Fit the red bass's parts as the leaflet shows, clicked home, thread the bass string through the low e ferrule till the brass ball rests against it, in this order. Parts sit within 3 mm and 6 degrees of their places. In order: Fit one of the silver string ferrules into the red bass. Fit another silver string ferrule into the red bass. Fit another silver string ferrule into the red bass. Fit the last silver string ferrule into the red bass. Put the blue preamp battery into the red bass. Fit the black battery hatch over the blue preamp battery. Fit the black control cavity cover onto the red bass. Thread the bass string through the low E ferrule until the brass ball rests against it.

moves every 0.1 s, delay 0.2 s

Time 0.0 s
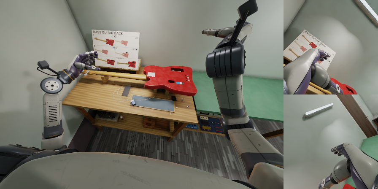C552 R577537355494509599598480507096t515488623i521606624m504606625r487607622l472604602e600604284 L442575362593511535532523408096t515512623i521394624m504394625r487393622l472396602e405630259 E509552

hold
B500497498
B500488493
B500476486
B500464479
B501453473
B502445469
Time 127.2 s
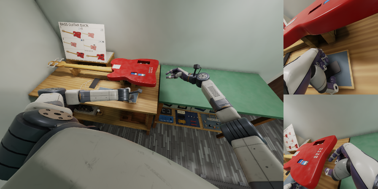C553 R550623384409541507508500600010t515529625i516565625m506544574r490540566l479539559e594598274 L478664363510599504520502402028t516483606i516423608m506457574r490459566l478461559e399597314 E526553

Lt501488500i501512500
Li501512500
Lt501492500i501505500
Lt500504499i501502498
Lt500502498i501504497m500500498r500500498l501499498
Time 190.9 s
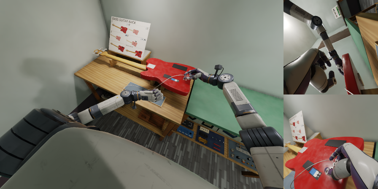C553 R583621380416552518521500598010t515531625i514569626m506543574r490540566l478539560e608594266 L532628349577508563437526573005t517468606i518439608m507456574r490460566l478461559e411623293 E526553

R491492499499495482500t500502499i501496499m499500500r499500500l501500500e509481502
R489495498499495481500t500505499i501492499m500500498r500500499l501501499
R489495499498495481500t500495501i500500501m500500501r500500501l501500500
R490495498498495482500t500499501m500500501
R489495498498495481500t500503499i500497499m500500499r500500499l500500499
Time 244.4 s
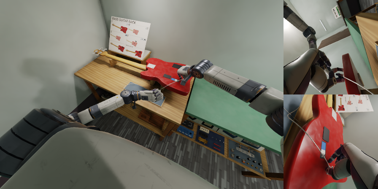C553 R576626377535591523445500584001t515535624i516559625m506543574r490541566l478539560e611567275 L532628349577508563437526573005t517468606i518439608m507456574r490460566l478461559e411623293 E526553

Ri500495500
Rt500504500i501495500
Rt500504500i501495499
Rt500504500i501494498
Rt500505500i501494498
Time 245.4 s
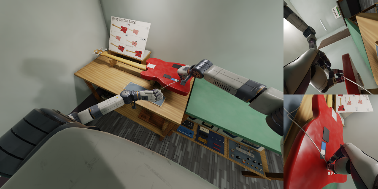C553 R576626377535591523445500584000t515542626i517553626m506543574r490541566l478539560e611567275 L532628349577508563437526573005t517468606i518439608m507456574r490460566l478461559e411623293 E526553

Rt502524491i504479491m500500497r500500497
Rt503525491i504478490m500500497l501501497
Rm500500497r500500497
Rt504525491m500500497r500500497l501500498
Rt504525490m500500497l500500498
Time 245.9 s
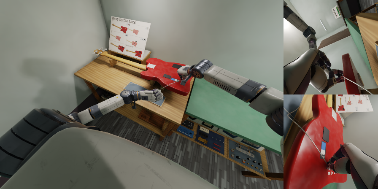C553 R576626377535591523445500584000t513543625i517551625m506544569r490541562l479540556e611567275 L532628349577508563437526573005t517468606i518439608m507456574r490460566l478461559e411623293 E526553

Rm500500497r500500497l500500498
Rm500500497l500500498
Rm500500497r500501497l500501498
Rm500500497l500501498
Rt505524491r500501498l500501498
R501499501499501503500t505523491m500501498r500501498l500501498
R502498501498503507500i503479490
R503497502496505511500i503480491r500501499
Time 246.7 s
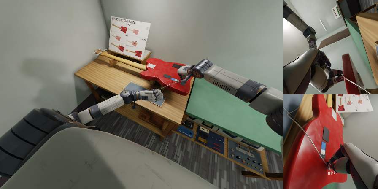C553 R576626377535591523446500584000t512543625i517550625m506544564r490541557l478541552e611567275 L532628349577508563437526573005t517468606i518439608m507456574r490460566l478461559e411623293 E526553

R504497502495507514500t505522492
R504496503495507516500r500501500
R505497503495508517500
R506497503494508517500i503480491
R506497503494508517500
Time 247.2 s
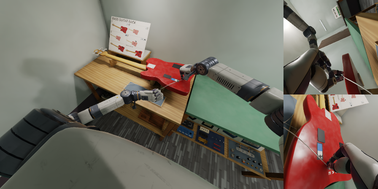C553 R577624378516598514455495589000t512543625i518551626m506545563r490543556l478542551e611569274 L532628349577508563437526573005t517468606i518439608m507456574r490460566l478461559e411623293 E526553

R505498503495507516500
R505499502495507515500t503501499i500499500m500500501r500500501l501500501
R504499502495506513500t503500499m500499505r500498504l501499504
R503498501496505510500i500499500m500499507r500498506l501498506
R501499501498503506500t502508497i501493497m500499504r500499503l500499503
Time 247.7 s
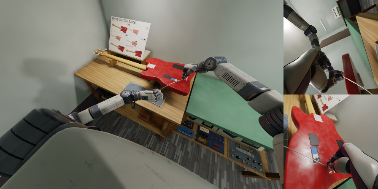C553 R579623379489599504468493595000t513542625i516552626m506545564r490543557l478542551e609573275 L532628349577508563437526573005t517468606i518439608m507456574r490460566l478461559e411623293 E526553

R501500500t502506498i501495498m500500501
Rt502505498i501498499r500500501
R500500500t502502499i500502500m500500502r500499502l501499502
Rm500500504r500499503l501499503
Rm500500504r500500503
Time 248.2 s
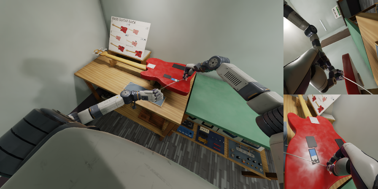C553 R579623379482598502472493596000t513539625i517550625m506544569r490541562l479540556e609574275 L532628349577508563437526573005t517468606i518439608m507456574r490460566l478461559e411623293 E526553

Rl500500502
Rr500500502
Rm500500501
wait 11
Rt501503499
Ri500503501
hold
Rt501505499i500501500
R500500500501499500500t502506498i501497499m500500499r500500499
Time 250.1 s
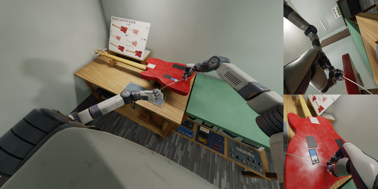C553 R579623379482598502472493596000t513539625i517551625m506544574r490540566l479539559e609574275 L532628349577508563437526573005t517468606i518439608m507456574r490460566l478461559e411623293 E526553

R500500499504498499500t501502499i500501500
R500500498507496498500t501495499i499510501m500500501r499500500
R500499497511494496500t501491500i499514501m500500501r500500501e512503487
R499499497514493496500i498515501r500500501
R498499497516492496500i499507499
